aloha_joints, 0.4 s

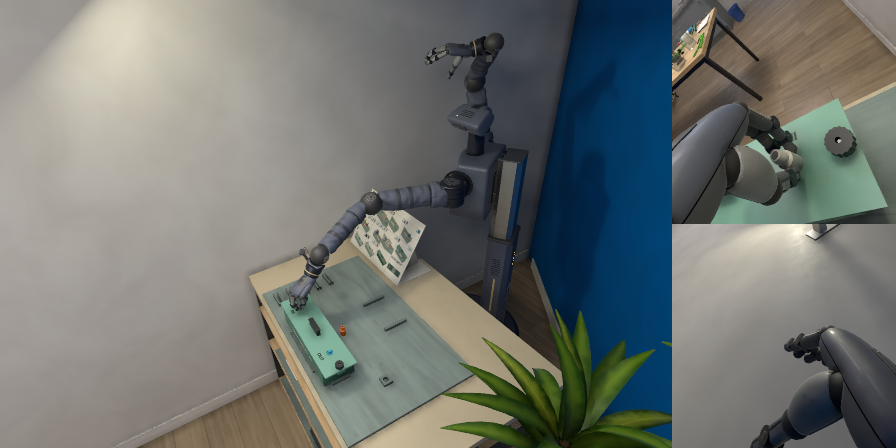R joints 163 12 -53 73 87 -104 36, 223 9 825, 68 7 -73, 59 54 60, 96, tips 15 -12 123, 21 106 124, 4 106 125, -13 107 122, -28 104 102. L joints 91 34 113 50 -96 -35 -17, 451 813 111, 0 3 -100, -34 -94 -3, 11, tips 16 -34 123, 25 -62 125, 6 -59 124, -10 -43 56, -22 -42 51. Torso joints 693. Base. Camera -393 1673 1219, 50 -68 -53, -84 -54 -10
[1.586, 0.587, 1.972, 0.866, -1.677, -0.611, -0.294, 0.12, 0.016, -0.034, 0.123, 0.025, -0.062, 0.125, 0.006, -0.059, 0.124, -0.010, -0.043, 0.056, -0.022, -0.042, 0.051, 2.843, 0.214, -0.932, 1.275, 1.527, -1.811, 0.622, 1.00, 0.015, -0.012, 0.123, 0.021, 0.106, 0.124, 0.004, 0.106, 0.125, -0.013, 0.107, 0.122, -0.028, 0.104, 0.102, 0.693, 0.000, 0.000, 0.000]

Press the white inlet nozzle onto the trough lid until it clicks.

[1.598, 0.581, 1.962, 0.878, -1.678, -0.615, -0.300, 0.00, 0.018, -0.058, 0.114, 0.022, -0.050, 0.121, 0.005, -0.048, 0.119, -0.010, -0.043, 0.056, -0.021, -0.041, 0.051, 2.844, 0.218, -0.931, 1.280, 1.528, -1.813, 0.624, 1.00, 0.015, -0.012, 0.123, 0.021, 0.106, 0.124, 0.004, 0.106, 0.125, -0.013, 0.107, 0.122, -0.028, 0.104, 0.102, 0.694, 0.000, 0.000, 0.000]
